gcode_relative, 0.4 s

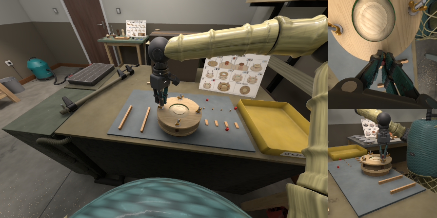R 559 84 168, 1 1 -100, -85 52 0, 9. Camera 132 11 518, 72 10 -69, 13 -99 0

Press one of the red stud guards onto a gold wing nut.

G91 G1 X0.2 Y0.3 Z-4.0 A0.0 B0.0 C0.0 S6.7
